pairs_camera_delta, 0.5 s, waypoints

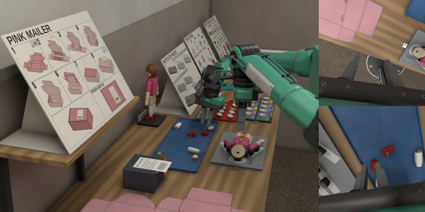R 193 66 1854, -12 91 39, -86 -29 42, 18. L 250 51 1374, -1 94 34, 11 -34 93, 54. Base. Camera 773, 1 -94 -34

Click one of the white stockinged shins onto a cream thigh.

R: position x=-94 y=-7 z=+87 rotation rx=+2.5 ry=-6.7 rz=+2.6 grip=+10 | L: position x=+0 y=+1 z=+0 rotation rx=-0.1 ry=+0.3 rz=+0.2 | base forward=+0 left=+0 turn_left=+0.0
